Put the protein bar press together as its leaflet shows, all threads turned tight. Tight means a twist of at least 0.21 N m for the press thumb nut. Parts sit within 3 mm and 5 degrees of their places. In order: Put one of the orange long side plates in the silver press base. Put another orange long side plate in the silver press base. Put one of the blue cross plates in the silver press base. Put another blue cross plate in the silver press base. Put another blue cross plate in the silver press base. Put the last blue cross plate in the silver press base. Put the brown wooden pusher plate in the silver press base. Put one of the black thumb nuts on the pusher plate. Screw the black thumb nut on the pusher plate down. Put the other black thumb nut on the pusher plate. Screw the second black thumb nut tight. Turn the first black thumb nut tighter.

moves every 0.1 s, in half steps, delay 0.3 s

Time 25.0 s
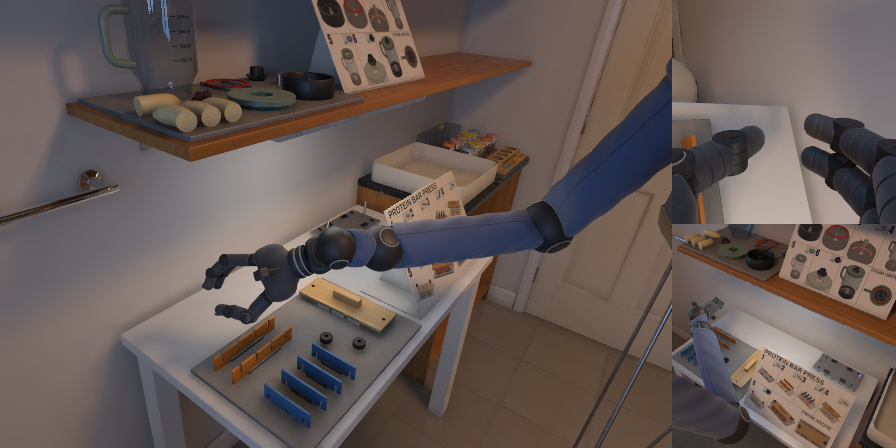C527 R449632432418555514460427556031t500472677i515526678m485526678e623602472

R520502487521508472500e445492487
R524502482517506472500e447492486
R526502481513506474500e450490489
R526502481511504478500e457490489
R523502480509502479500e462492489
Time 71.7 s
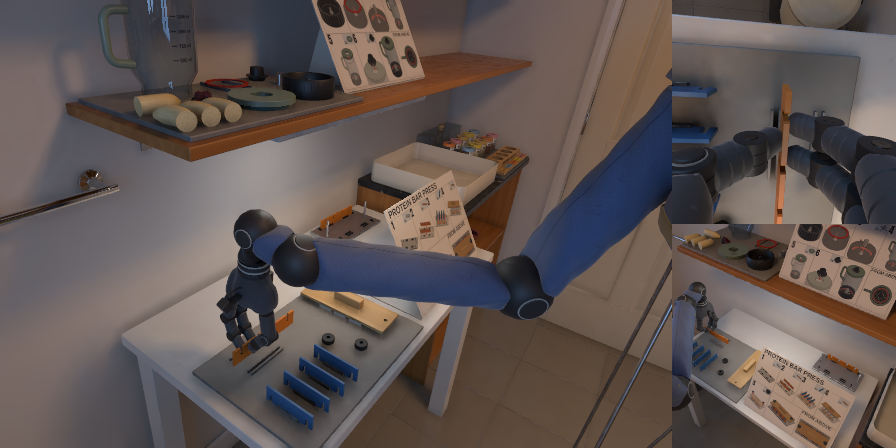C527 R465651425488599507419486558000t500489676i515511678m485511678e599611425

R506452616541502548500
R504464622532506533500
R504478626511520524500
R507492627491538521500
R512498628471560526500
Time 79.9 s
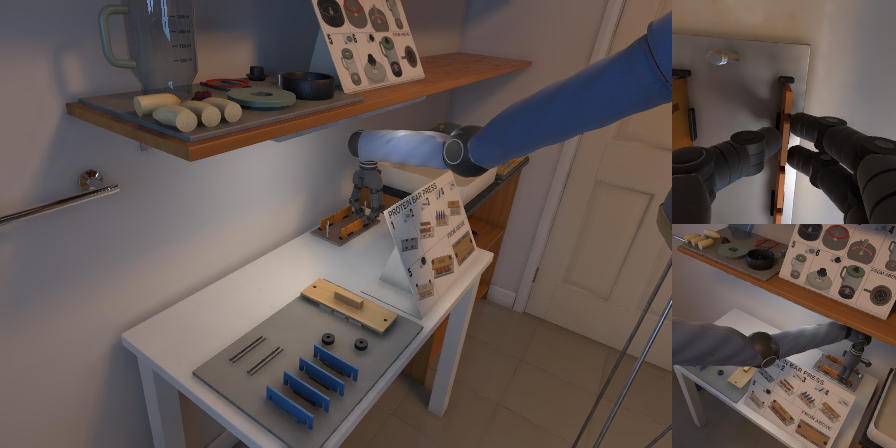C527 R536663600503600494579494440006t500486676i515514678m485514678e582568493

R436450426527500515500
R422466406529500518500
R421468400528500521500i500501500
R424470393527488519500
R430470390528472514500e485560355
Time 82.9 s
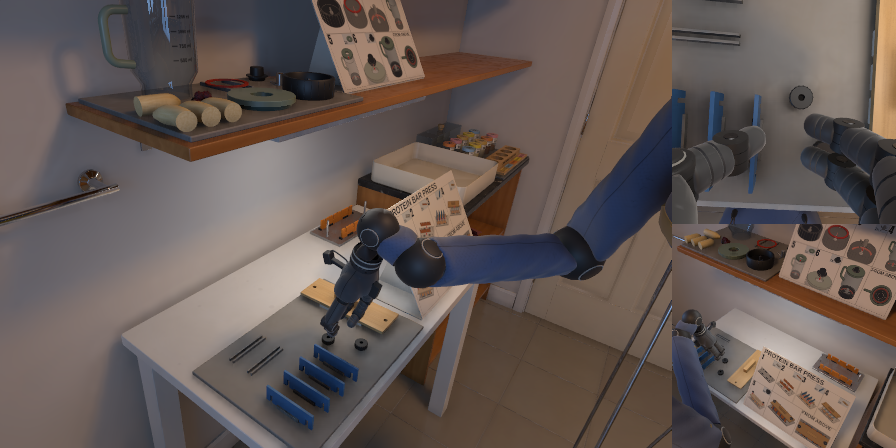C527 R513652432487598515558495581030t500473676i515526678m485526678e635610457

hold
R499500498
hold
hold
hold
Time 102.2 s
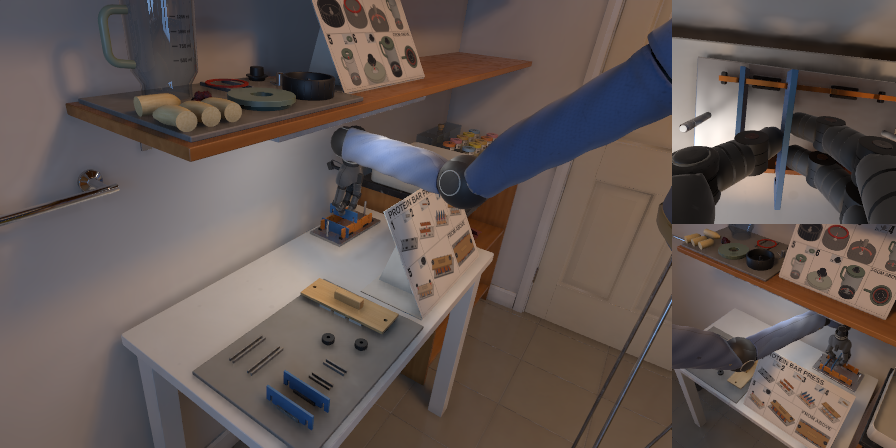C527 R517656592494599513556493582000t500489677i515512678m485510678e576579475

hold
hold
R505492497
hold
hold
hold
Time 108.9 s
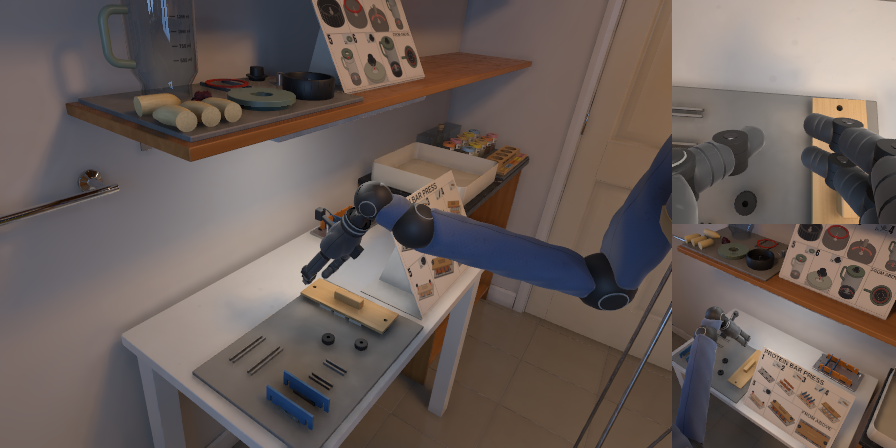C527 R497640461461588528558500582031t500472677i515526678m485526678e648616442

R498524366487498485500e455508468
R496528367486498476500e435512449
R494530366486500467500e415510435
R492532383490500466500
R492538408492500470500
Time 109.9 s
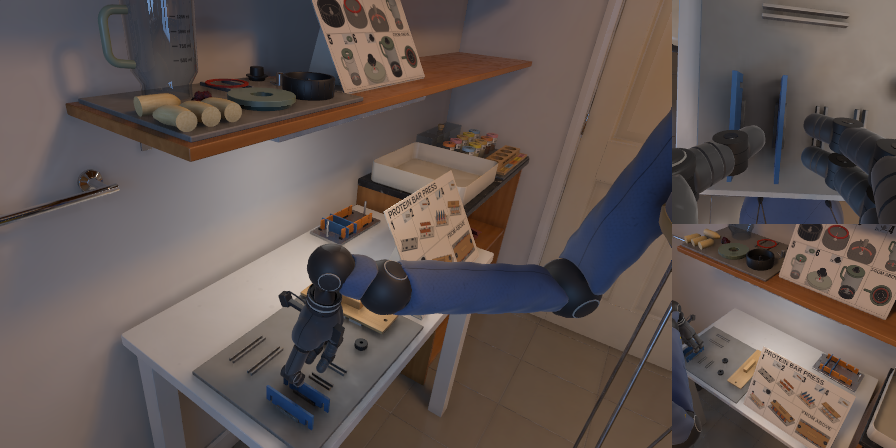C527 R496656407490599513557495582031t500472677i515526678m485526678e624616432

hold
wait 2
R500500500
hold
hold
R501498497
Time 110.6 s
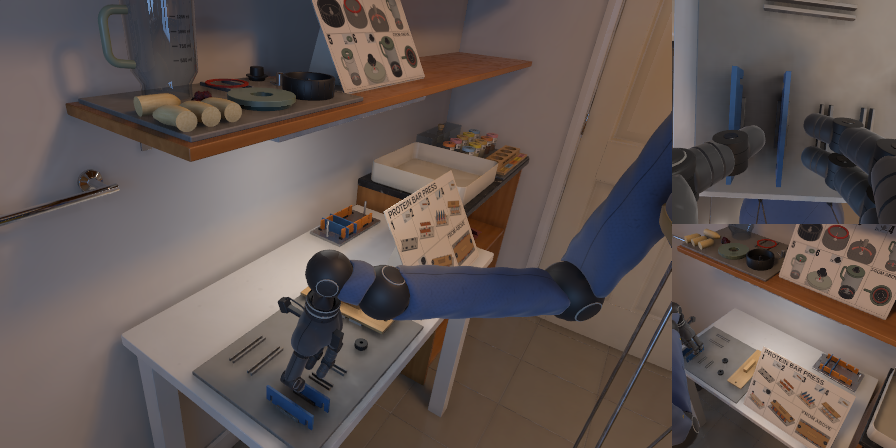C527 R496658407490599513556495582031t500472677i515526678m485526678e624617431

hold
R501500497t500505500i500495500m500495500
R499510498500502500500i500494500m500494500
R499522498500504500500t500505500i500494500
R500528500t500505500i500494500m500494500
R502528499t500505500i500494500m500494500
R501522497t500505500i500494500m500494500
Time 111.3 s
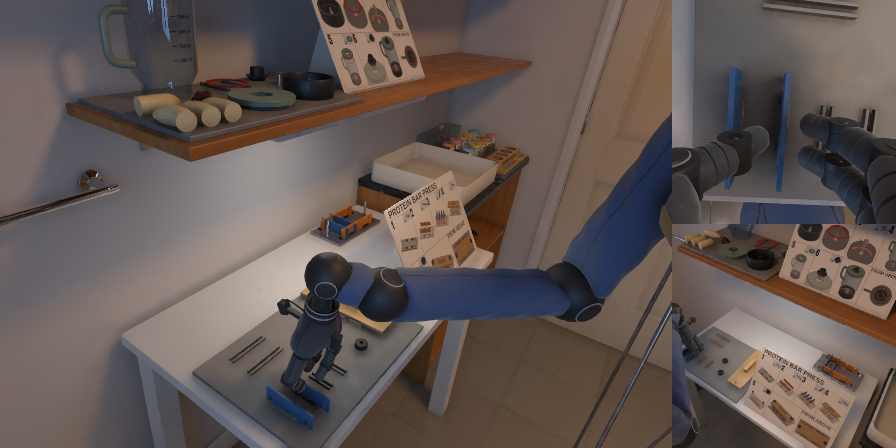C527 R495661408491599513558495582022t500477677i515521679m485521678e624617430

R501514497t500505500i500494500m500494500
R501504497t500505500i500494500m500494500
R501500497t500505500i500494500m500494500
Rt500505500i500494500m500494500
Rt500502499i500497499m500498499
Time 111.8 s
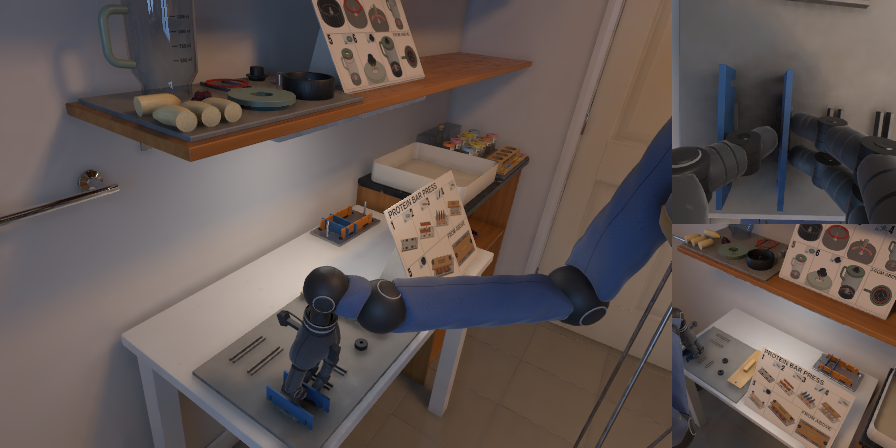C527 R495666408491599513558495581007t500484677i515513679m485514678e625617428

Rt500506497i500495497m500495497
R501496497t500510495i500491496m500492496
R501480497t500512494i500491495m500491496
R501460497t500512495i500490496
R502448499
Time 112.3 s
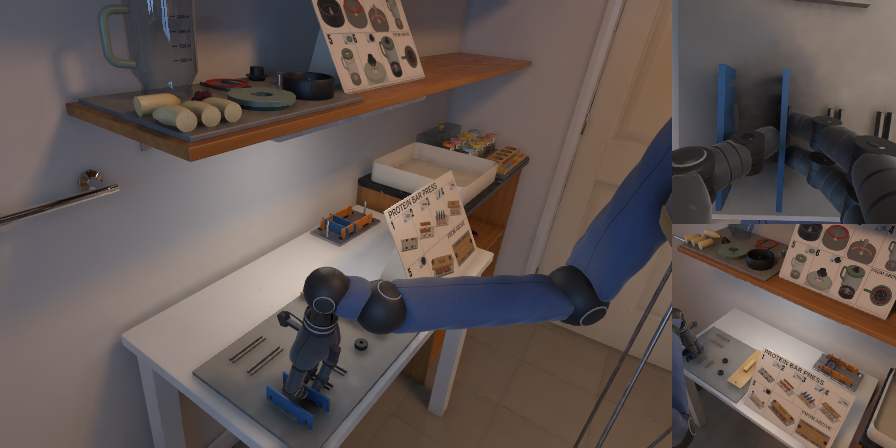C527 R495666408490599513558495581001t500487676i515510678m485510678e626617428

R502448499
R502466499
R501486497
hold
hold
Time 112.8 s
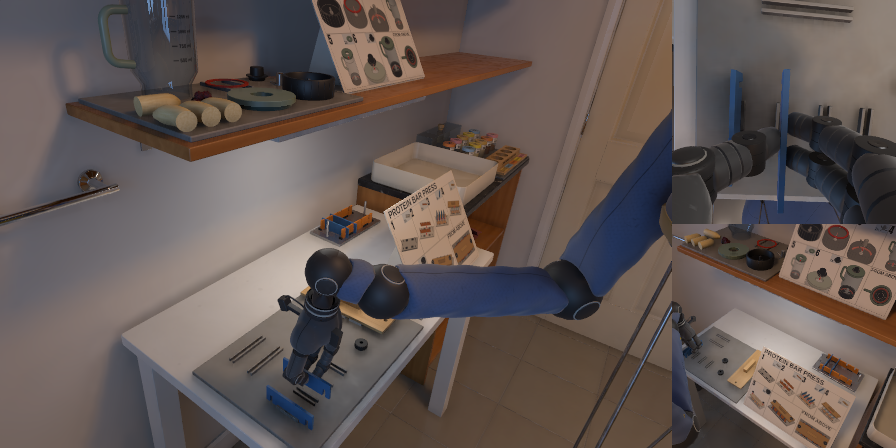C527 R496656408490599513558495581000t500487676i515510678m485510678e623616432

R498482505500500504500
R497464520502500512500
R496452546505500525500
R495448569509500536500
R493446593514500545500
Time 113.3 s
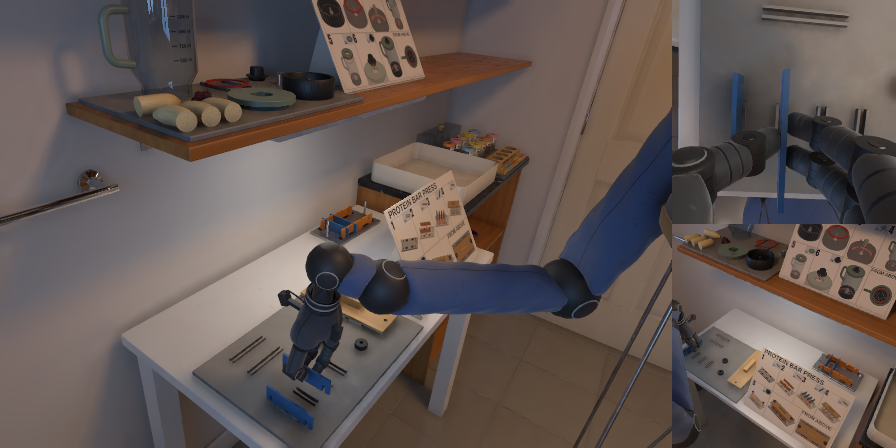C527 R495653410487598514558497581000t500487676i515510678m485510678e624616434

R487444608518500549500
R487446615520502548500
R488448617521502541500e550442639
R488452617521504534500e532436631
R488454621522504527500e525438610
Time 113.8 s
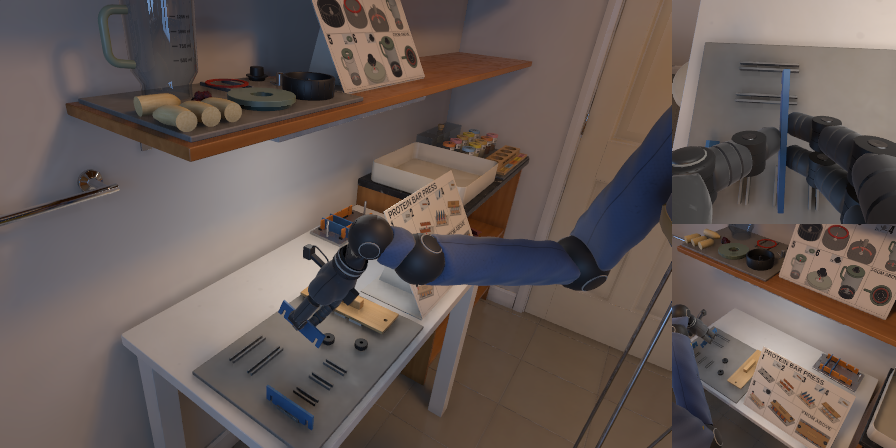C527 R492640431456586524558507581000t500487676i515510678m485510678e637612451

R489460620520504519500e526454575
R492466621518504513500e527462556
R495474622517506506500e529474536
R496478628515506503500e528480526
R499484629513506499500e529486518
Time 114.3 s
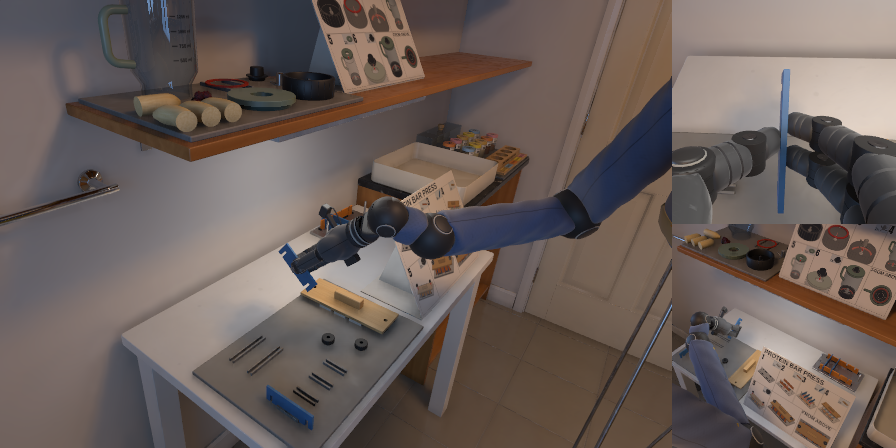C527 R488629467438567541559505581000t500487676i515510678m485510678e647596485

R502486630512506498500e526490513
R507492627510506494500e524496505
R511496627509506492500e522498502
R516498626507506492500e517500497
R520502626504506491500e512504493
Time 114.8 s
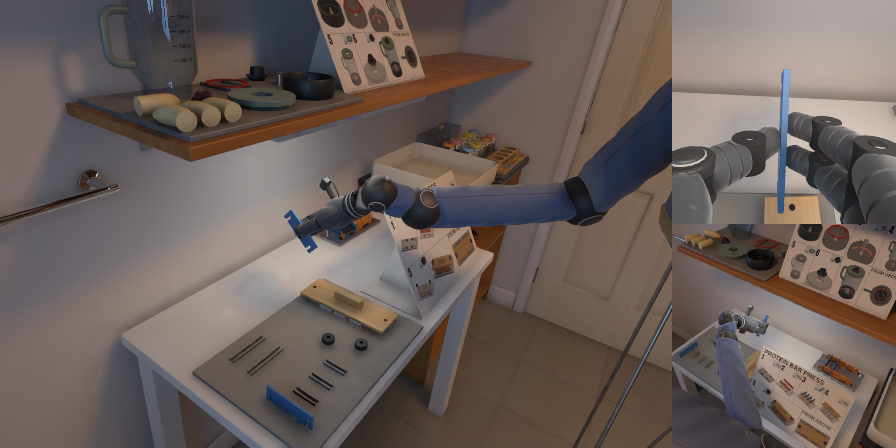C527 R488625501441563551563495578000t500487676i515510678m485510678e653592490

R525508626502506487500e506510485
R528512624499504487500e495516480
R532516622496504484500e483522473
R536522622492504482500e467524470
R539526618488504479500e449526467
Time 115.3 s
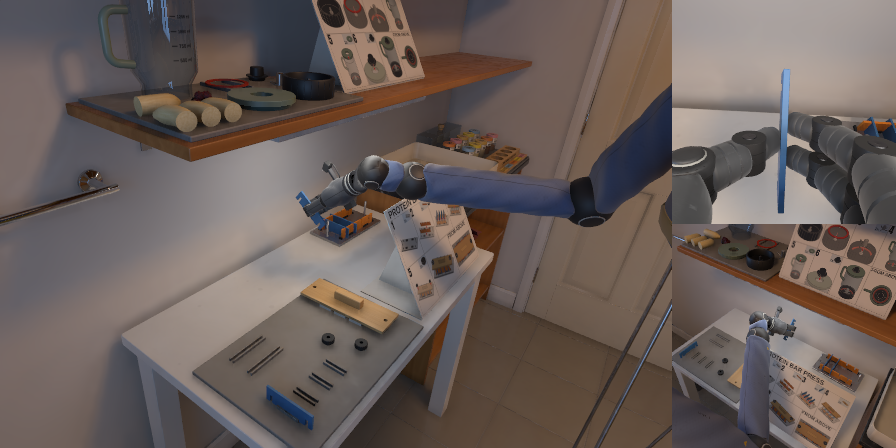C527 R494628535450567555565487575000t500487676i515510678m485510678e656593488

R542530616486504478500e431522470
R547536613480504477500e410514475
R549536612476504474500e391500490
R553534610471504473500e376480508
R554534609469502474500e373458532
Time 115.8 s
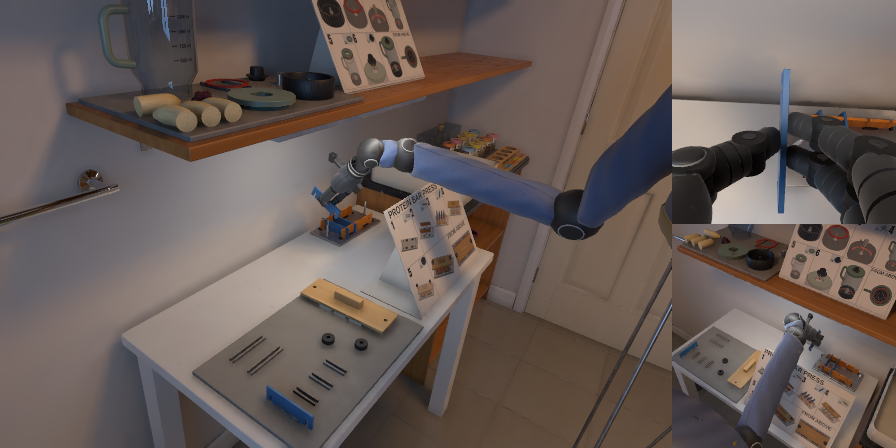C527 R505637567465580548565484575000t500487676i515510678m485510678e642598480

R554532605466502476500e381432558
R552530597467502477500e393416571
R542532575473500481500e422420569
R531536551481500486500
R519532526
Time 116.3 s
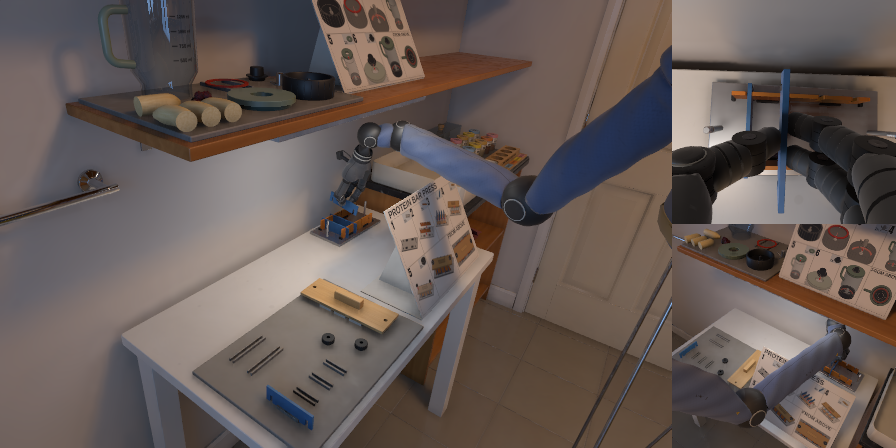C527 R520648595483596522563493577000t500487676i515510678m485510678e613588488

R509518511500502496500
R503506498
R501496497
hold
hold
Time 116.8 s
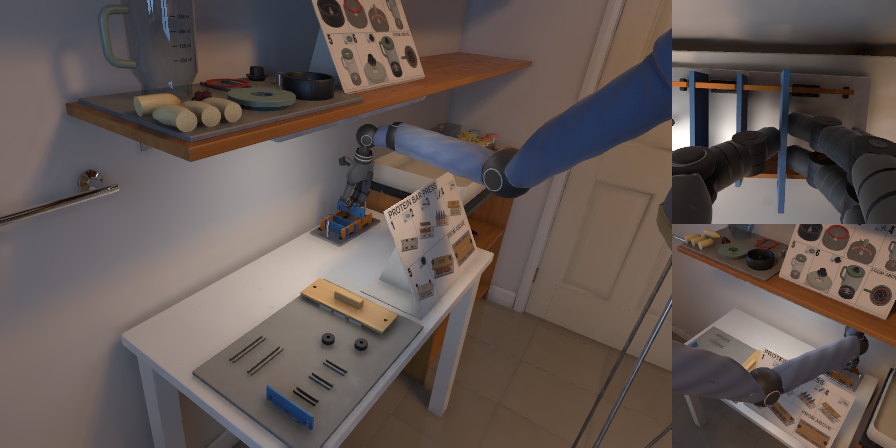C527 R524656602490599513563496578000t500487676i515510678m485510678e608579496

hold
hold
R501492497
R502492495
hold
hold
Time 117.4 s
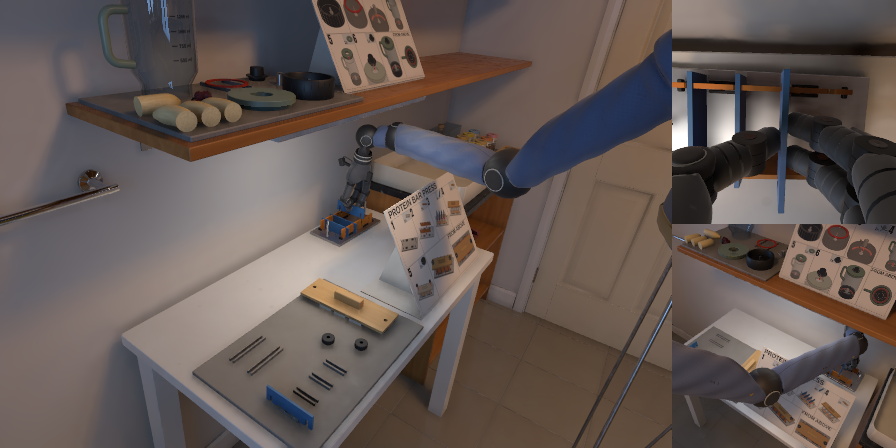C527 R524656602490599514563496578000t500487676i515510678m485510678e608580496

R501494497
hold
R502496499
R503500498501500497500
R505502497
R505504497
R503510498
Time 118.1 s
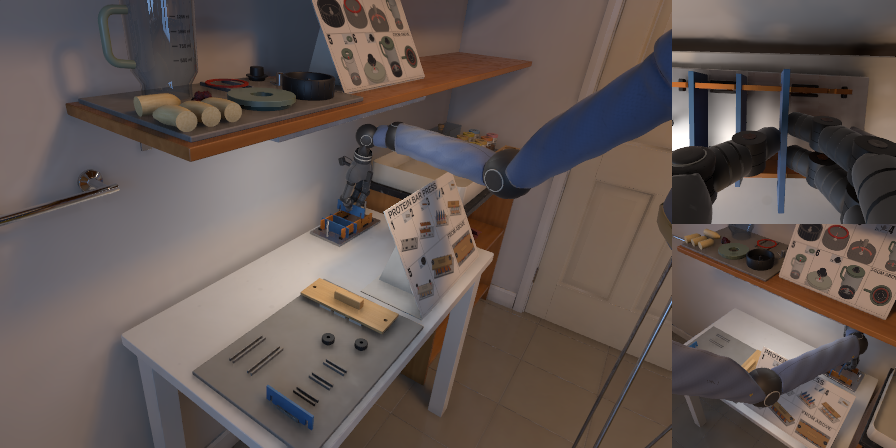C527 R524656602490599514563496578000t500487676i515510678m485510678e608580496

R501516497
R501520497
R503520496
R503518496
R503516496
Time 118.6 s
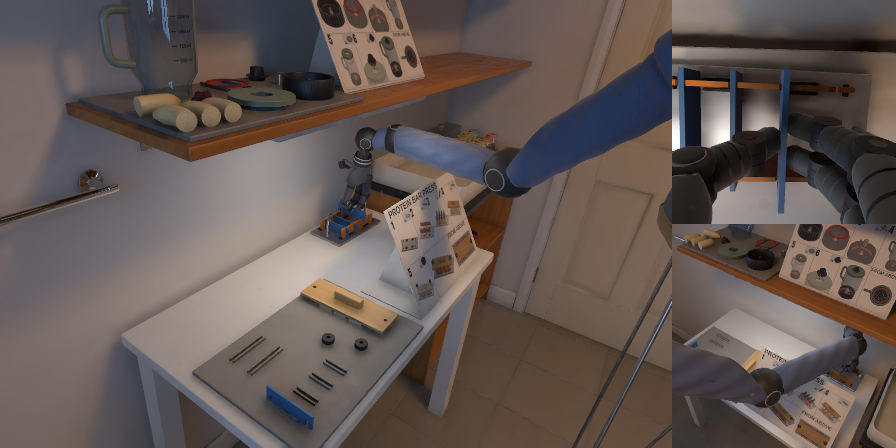C527 R524660602491599514563495578000t500487676i515510678m485510678e609579496

R501512497
R501508497
R501504497
hold
hold
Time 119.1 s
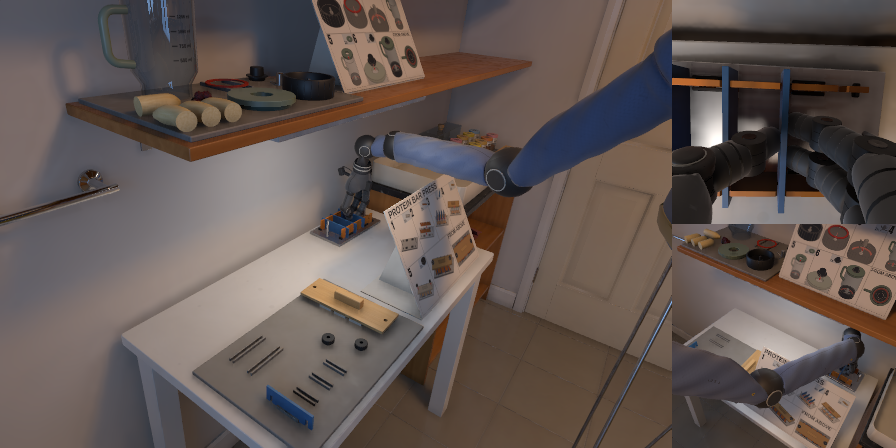C527 R524666602491599514563495578000t500487676i515510678m485510678e609579497

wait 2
Rt500505498i500495498m500496499
R503494496t500499500i500499500m500499500
R503492496t500498500i500502500m500501500
R501488497t500498500i500503500m500503500
R501474497t500497500i500504500m500504500
R500456496502502499500t500492500i500509500m500509500
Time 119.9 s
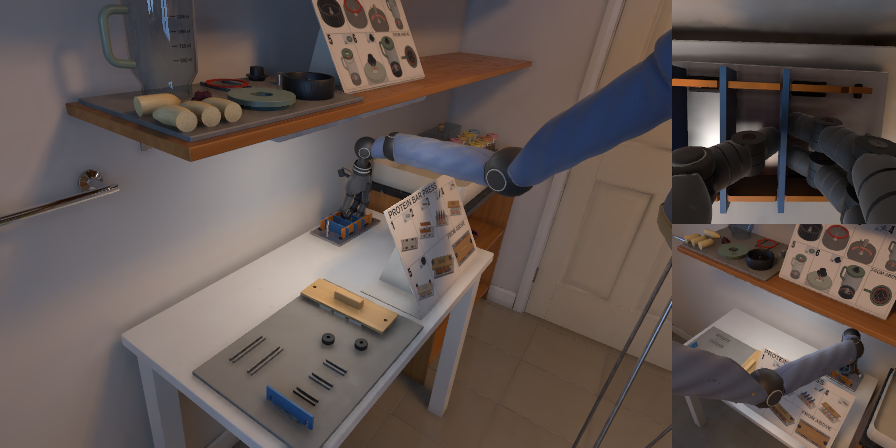C527 R525666602491599514563495578002t500486677i515510679m485511678e610579497

R496434489508502502500t500488500i500514500m500513500
R493422479516500507500t500491500e526530476
R488426466527500512500
R484436459537500516500t500498500
R478442448540498519500
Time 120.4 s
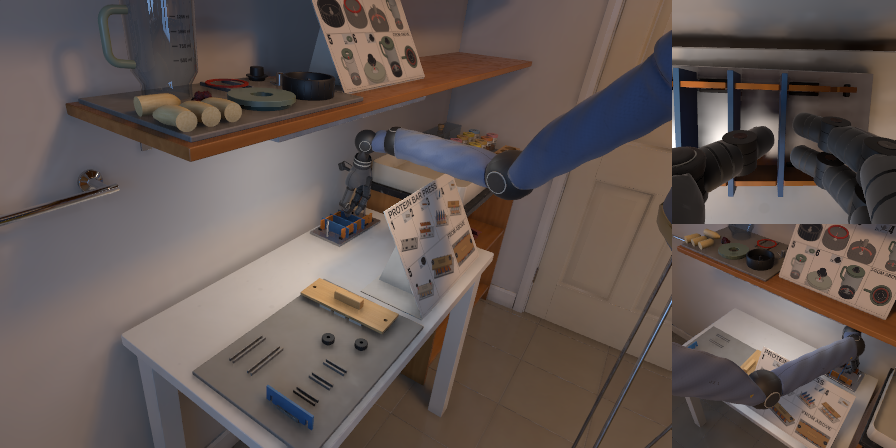C527 R524656601490598518563492577023t500476677i515521679m485521678e612584492

R475436443541498520500
R472432438541498525500
R467424429541498528500e635478537
R465420417539496529500e621454556
R462420404534496527500e594444562
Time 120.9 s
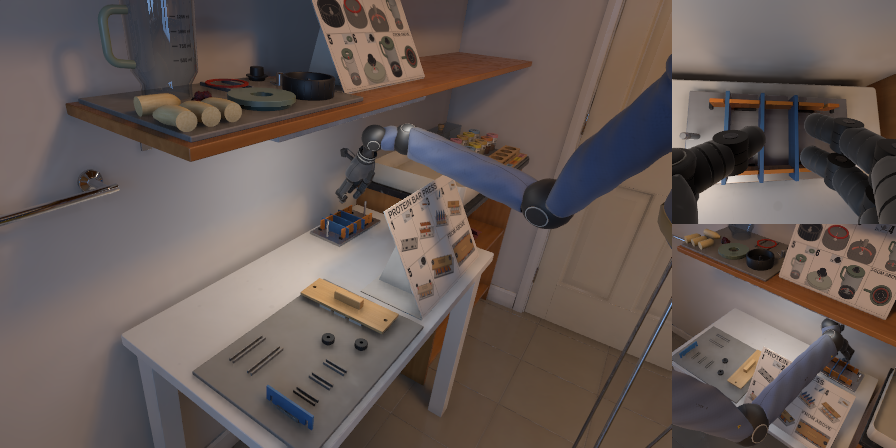C527 R518639590477584548565477572031t500473677i515526679m485526678e642594486

R462428395528496526500e563442559
R464436390520496523500e534452548
R467450383511494519500e515464535
R468460378504494516500e501478522
R474468375501494513500e492488514
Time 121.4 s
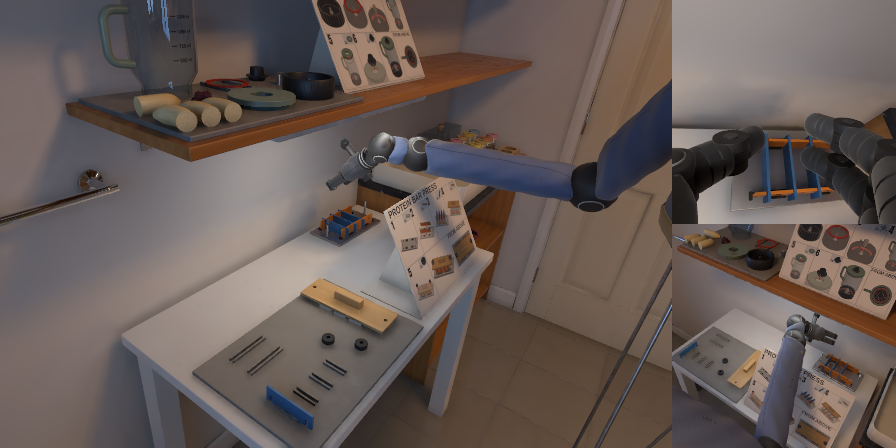C527 R508620568460560569570472566031t500473677i515526679m485526678e663581500

R481476371498494513500e488496507
R487482370494494510500e485500502
R493490369493494508500e483502498
R499496368491496508500e478504498
R504502367489496504500e476510495
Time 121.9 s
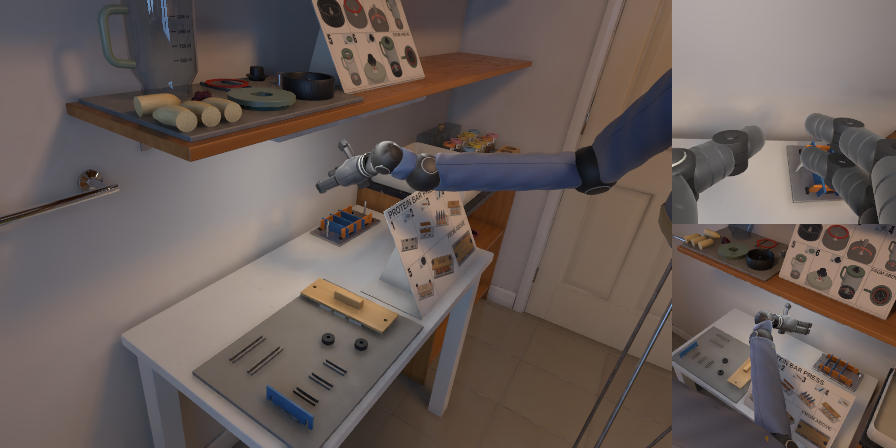C527 R501611536449553567570480569031t500473677i515526679m485526678e661577505

R507508370487494501500e475512491
R507516370484494500500e474520482
R508522372483496498500e472526474
R507528370481496495500e473538465
R506532371479496491500e478548453
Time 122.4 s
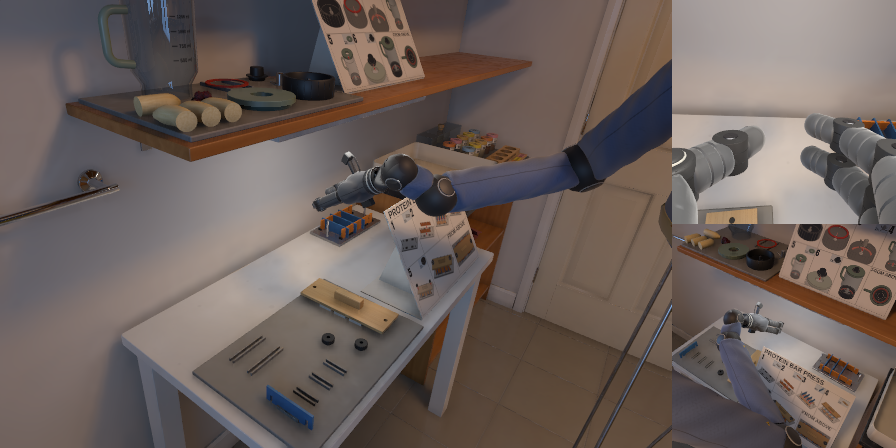C527 R501612503444558559567490573031t500473677i515526679m485526678e653577506

R505540374478496489500e486562434
R501542375479496487500
R501544375487482477500
R498544377499464469500
R496542390514440460500
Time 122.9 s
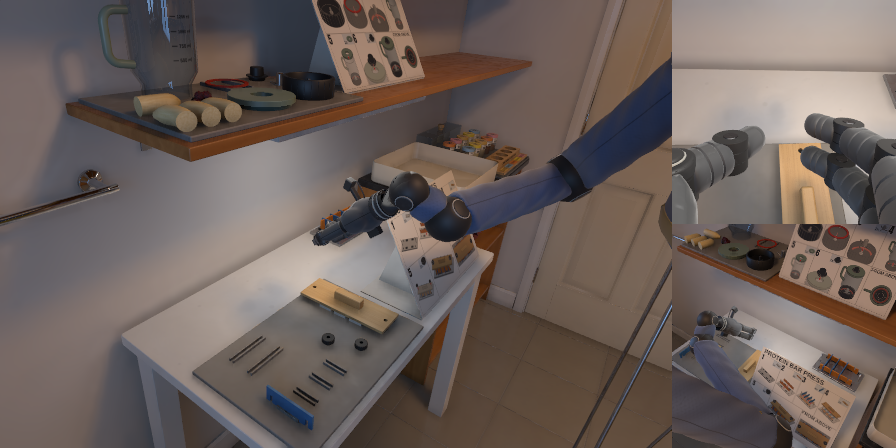C527 R502622471445570545564501577031t500473677i515526679m485526678e645586497

R494534407527420455500
R493530419535406455500
R495528425535402460500
R492526429534400463500
R491524431535400464500
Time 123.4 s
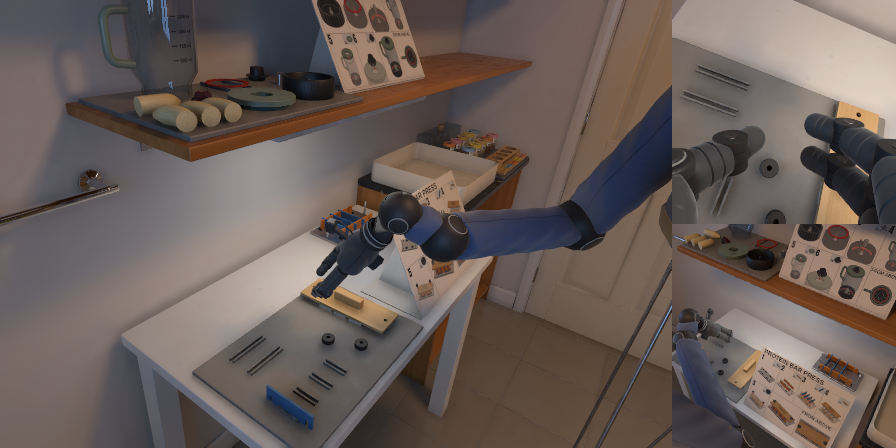C527 R501633444455584529518476595031t500473677i515526679m485526678e647607466

R489522435534398467500
R490522437533396468500
R489522435529396470500
R489520435530396472500
R486520434528396473500
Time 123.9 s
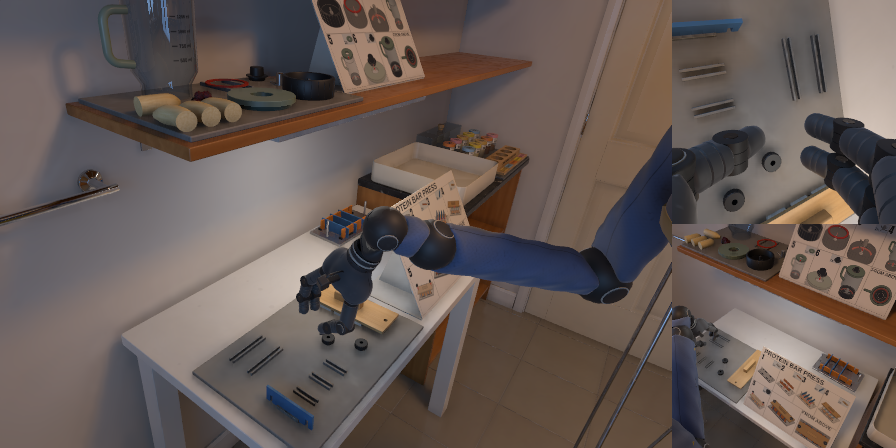C527 R499640428462590519436459565031t500473677i515526679m485526678e646616442

R483522434525394475500
R482524427522394474500
R482526423520396475500
R481532430515412478500
R486538442509434483500
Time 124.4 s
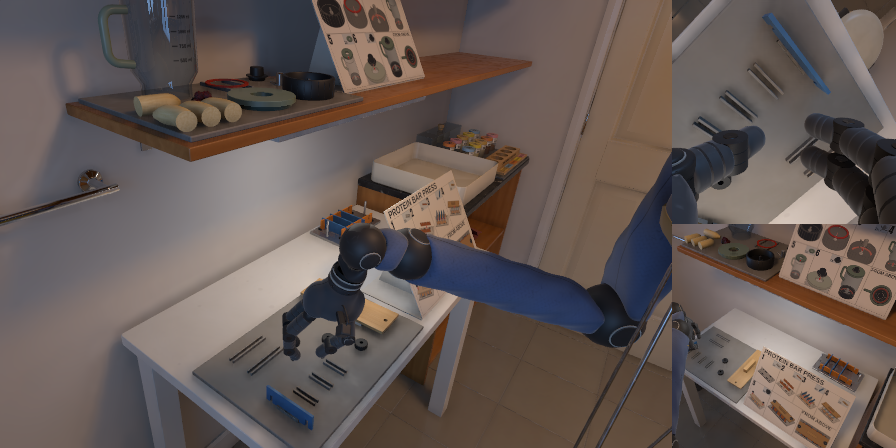C527 R495647410473596509409478464031t500473677i515526679m485526678e634621409

R492534465506464490500
R498526485
R501514497
hold
R501498497500500500500
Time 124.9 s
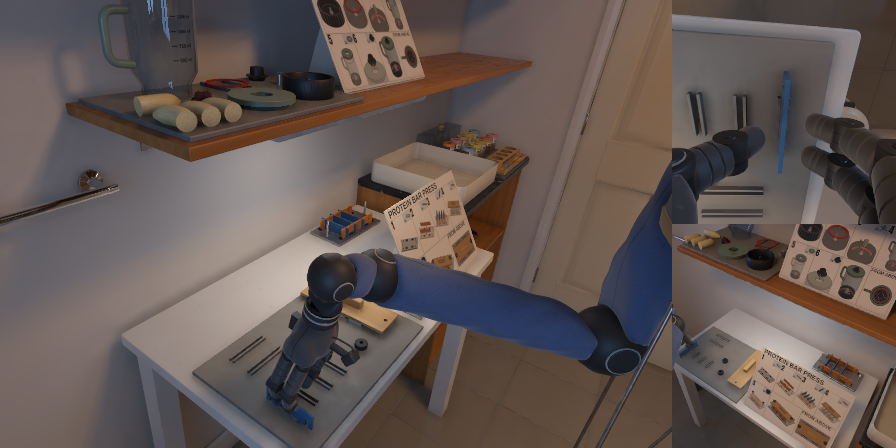C527 R491657396483598506444496417031t500473677i515526679m485526678e625620400

hold
hold
hold
R502498499
R502500499
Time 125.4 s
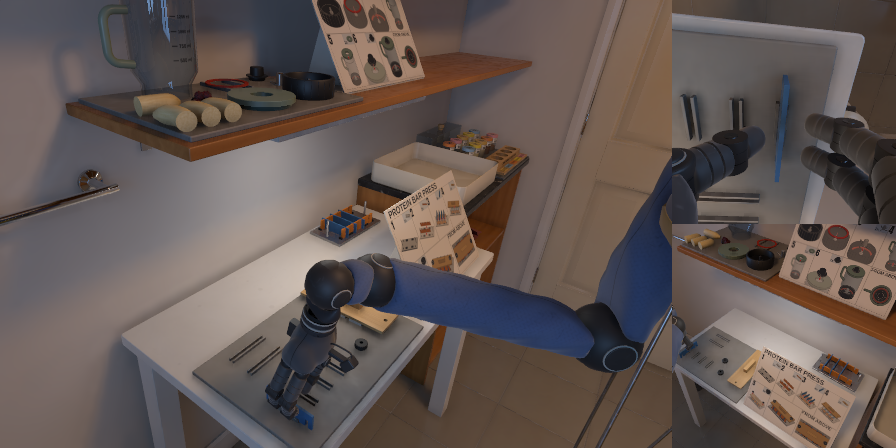C527 R491658396483598506444496417031t500473677i515526679m485526678e625620400

hold
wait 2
R498510501500502500500t500505500i500494500m500494500
R497522502501504502500
R497528502501504502500t500505500i500494500m500494500
R500526500t500505500i500494499m500494499
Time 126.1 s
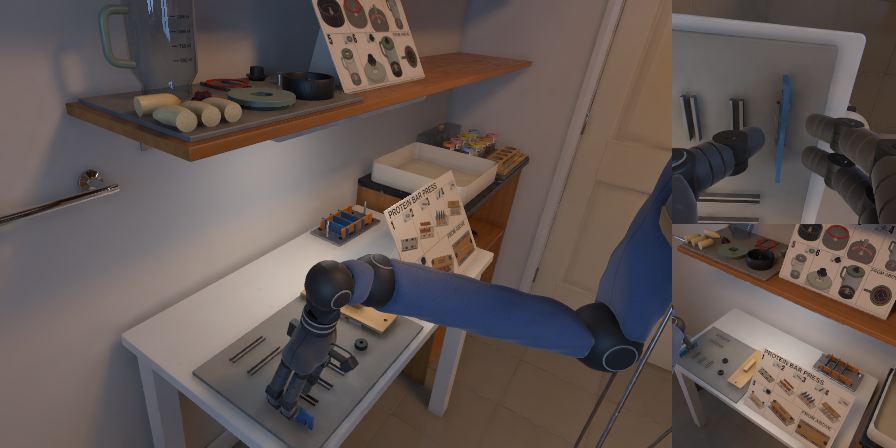C527 R491658396483598506444495417031t500473677i515526679m485526678e625620401

R501522497t500505500i500494500m500494500
R501514497t500505500i500494500m500495500
Rt500505500i500495500m500495500
Rt500505500i500494500m500494500
Rt500505500i500494500m500495500
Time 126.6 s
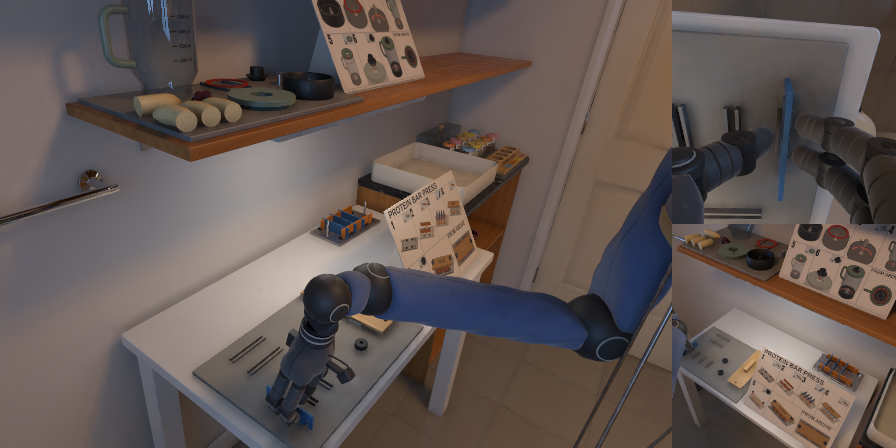C527 R491666396483598507442496419013t500481677i515517678m485516678e626620408

Rt500505500i500494500m500495500
Rt500502499i500498499m500498499
R502496499t500506497i500495497m500495497
R502480499t500510495i500492496m500492496
R501462497t500511495i500491496m500491496
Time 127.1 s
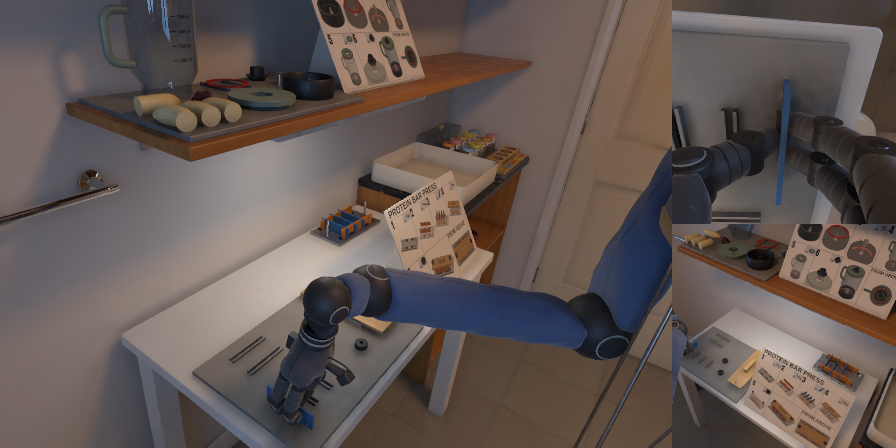C527 R491666396483598507442495419002t500486677i515511679m485511679e626620408

R500448496t500511495
R503448496
R502466499
R501486497
hold
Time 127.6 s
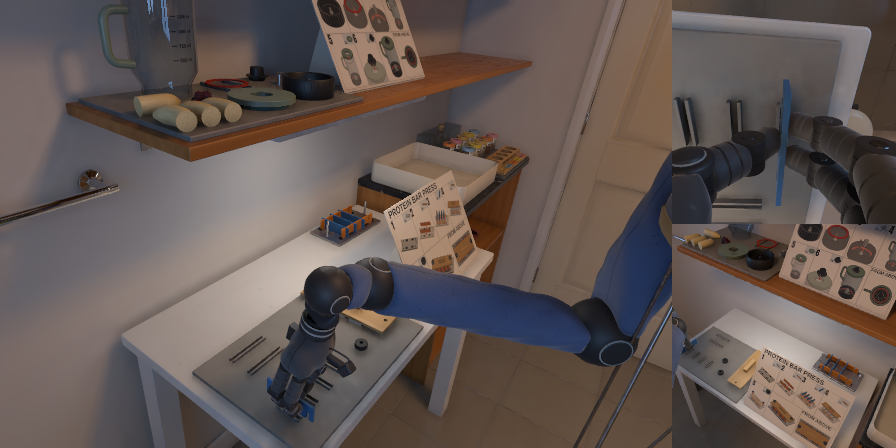C527 R491658396483598506442495419000t500487676i515510678m485510678e625620401

hold
R499482507
R498468522499500503500
R493460550499500507500
R491464578501500511500
